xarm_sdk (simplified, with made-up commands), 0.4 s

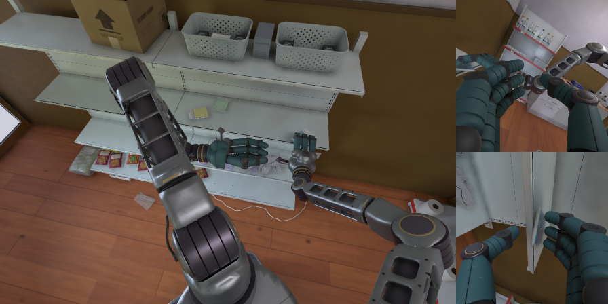R 728 492 -2, 66 67 -34, 24 24 94, 57, tips 0 -44 232, 37 40 235, 0 42 235, -37 41 235. L 411 456 189, 78 -62 10, -57 -63 52, 36, tips 0 33 231, 37 -30 234, 0 -31 234, -37 -30 234. Camera 12 68 1024, 29 48 -83, 86 -51 0
right.set_servo_cartesian([728.1, 492.0, -2.0, 110.2, -0.1, 135.1])
right.set_gripper_position(241)
right.move_thumb(0.0, -43.6, 231.7)
right.move_index(36.8, 40.1, 234.6)
right.move_middle(0.0, 41.9, 234.7)
right.move_ring(-36.8, 41.0, 234.8)
left.set_servo_cartesian([411.4, 456.2, 188.6, 78.7, -57.9, 61.1])
left.set_gripper_position(151)
left.move_thumb(0.0, 33.3, 231.3)
left.move_index(36.8, -30.4, 234.4)
left.move_middle(0.0, -30.7, 234.4)
left.move_ring(-36.8, -30.4, 234.2)

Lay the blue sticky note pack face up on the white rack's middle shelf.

right.set_servo_cartesian([731.6, 495.1, -11.0, 112.4, -0.5, 135.1])
right.set_gripper_position(232)
right.move_thumb(0.0, -43.9, 232.0)
right.move_index(36.9, 40.0, 234.8)
right.move_middle(0.0, 39.9, 234.7)
right.move_ring(-36.9, 40.5, 235.1)
left.set_servo_cartesian([411.4, 456.1, 188.6, 78.7, -58.0, 61.1])
left.set_gripper_position(152)
left.move_thumb(0.0, 33.2, 231.4)
left.move_index(36.9, -30.2, 234.4)
left.move_middle(0.0, -30.2, 234.4)
left.move_ring(-36.9, -30.2, 234.2)
